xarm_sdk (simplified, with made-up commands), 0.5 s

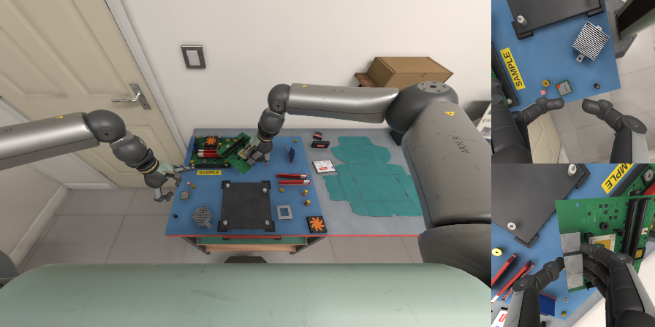R 572 -45 127, 14 16 -98, 66 72 21, 21, tips 0 -20 144, 23 18 146, 0 18 147, -23 18 146. L 409 267 128, -4 -19 -98, -94 35 -3, 24, tips 0 22 129, 23 -103 129, 0 -20 130, -23 -103 129. Base. Head 0 54. Camera 129 1 692, 58 0 -81, 0 -100 0
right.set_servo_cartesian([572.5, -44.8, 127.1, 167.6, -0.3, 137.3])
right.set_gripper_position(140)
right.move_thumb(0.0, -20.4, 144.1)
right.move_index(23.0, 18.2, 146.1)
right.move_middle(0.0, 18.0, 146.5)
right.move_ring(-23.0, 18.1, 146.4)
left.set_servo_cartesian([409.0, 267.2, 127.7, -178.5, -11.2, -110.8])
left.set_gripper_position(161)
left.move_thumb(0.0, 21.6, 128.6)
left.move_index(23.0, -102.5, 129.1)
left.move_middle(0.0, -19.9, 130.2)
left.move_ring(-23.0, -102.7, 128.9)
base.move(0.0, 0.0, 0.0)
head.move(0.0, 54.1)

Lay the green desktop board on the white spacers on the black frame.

right.set_servo_cartesian([550.5, -35.8, 127.3, 167.4, -0.4, 168.7])
right.set_gripper_position(42)
right.move_thumb(0.0, 10.6, 127.7)
right.move_index(23.0, 1.2, 139.3)
right.move_middle(0.0, 0.1, 139.6)
right.move_ring(-23.0, 1.7, 140.1)
left.set_servo_cartesian([408.9, 267.5, 127.7, -178.5, -11.1, -110.7])
left.set_gripper_position(164)
left.move_thumb(0.0, 22.2, 128.6)
left.move_index(23.0, -102.8, 128.7)
left.move_middle(0.0, -20.0, 130.2)
left.move_ring(-23.0, -103.2, 128.3)
